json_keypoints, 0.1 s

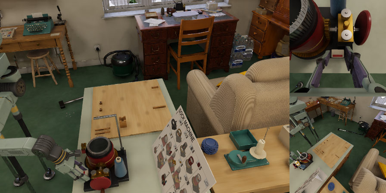R 618 -518 62, 47 -1 -88, -1 -100 0, 42. Base. Camera 835 -1188 942, 11 80 -59, 98 -17 -5
{"arm": {"points": [561.7, -517.4, 167.7, 618.6, -486.8, 61.8, 617.8, -549.3, 61.8]}, "base": [0.0, 0.0, 0.000]}

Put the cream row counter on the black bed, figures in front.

{"arm": {"points": [561.7, -517.4, 180.7, 618.6, -486.8, 74.8, 617.8, -549.3, 74.7]}, "base": [0.2, 0.0, 0.000]}
